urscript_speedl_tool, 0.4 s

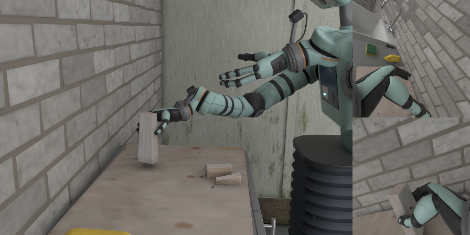R -80 286 1035, -40 44 -80, -90 -1 44, 40, tips 13 12 104, 18 64 105, 3 66 105. L 127 87 840, -81 10 58, 50 -42 76, 81, tips 13 10 103, 18 -89 104, 3 -89 105. Camera 411, 0 23 97, 100 0 0

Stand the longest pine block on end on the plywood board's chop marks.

speedl(in_tool([-0.009, -0.001, 0.004, 0.00, 0.00, 0.03]), a=5) # right
rq_move(175) # right
set_thumb([0.000, 0.000, 0.000]) # right
set_index([0.000, 0.000, 0.000]) # right
set_middle([0.000, 0.000, 0.000]) # right
speedl(in_tool([0.000, 0.000, 0.000, 0.00, 0.00, 0.00]), a=5) # left
rq_move(0) # left
set_thumb([0.000, 0.000, 0.000]) # left
set_index([0.000, 0.000, 0.000]) # left
set_middle([0.000, 0.000, 0.000]) # left
